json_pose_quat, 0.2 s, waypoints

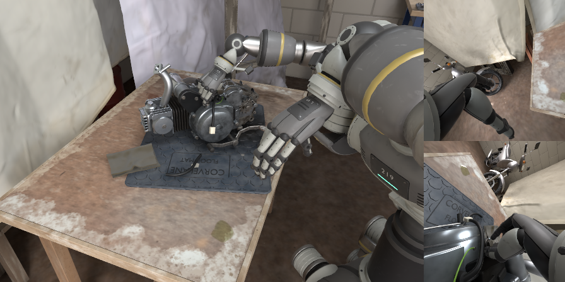R 369 -609 192, 21 -28 -94, 80 60 0, 9, tips 14 24 104, 13 55 105, 6 36 58, -8 35 51, -18 34 46. L 469 -50 392, 0 0 -100, -100 0 0, 81, tips 13 10 103, 18 -89 104, 3 -90 105, -11 -90 102, -24 -88 86. Camera 749 296 739, -32 -74 -59, -92 40 0
{"right": {"position": [0.369, -0.609, 0.192], "rotation": [0.161, 0.442, 0.879, -0.080], "gripper": 0.009, "thumb": [0.014, 0.024, 0.104], "index": [0.013, 0.055, 0.105], "middle": [0.006, 0.036, 0.058], "ring": [-0.008, 0.035, 0.051], "little": [-0.018, 0.034, 0.046]}, "left": {"position": [0.469, -0.050, 0.392], "rotation": [0.000, -0.708, 0.707, 0.000], "gripper": 0.081, "thumb": [0.013, 0.010, 0.103], "index": [0.018, -0.089, 0.104], "middle": [0.003, -0.090, 0.105], "ring": [-0.011, -0.090, 0.102], "little": [-0.024, -0.088, 0.086]}}

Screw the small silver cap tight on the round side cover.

{"right": {"position": [0.370, -0.610, 0.192], "rotation": [0.160, 0.442, 0.879, -0.082], "gripper": 0.007, "thumb": [0.012, 0.027, 0.104], "index": [0.013, 0.052, 0.105], "middle": [0.005, 0.037, 0.062], "ring": [-0.008, 0.034, 0.055], "little": [-0.018, 0.033, 0.050]}, "left": {"position": [0.470, -0.051, 0.392]}}
